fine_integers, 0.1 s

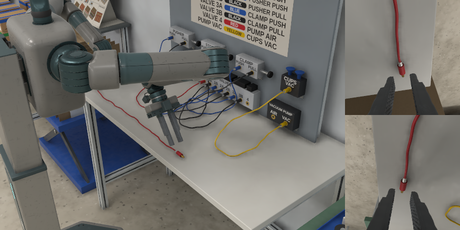R 418 -214 58, 5 -57 -82, 100 8 0, 30. L 358 483 58, -4 57 -82, -100 -8 0, 30. Base. Camera -260 -1380 979, 43 75 -51, 86 -51 -3
41788,-21372,5776,17891,19382,-5632,2958,35847,48293,5784,-19522,18040,6163,2963,0,0,0

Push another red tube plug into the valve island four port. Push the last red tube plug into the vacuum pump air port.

41842,-21858,4723,17884,19385,-5631,2958,35807,48661,4663,-19520,18056,6151,2963,-10,0,1
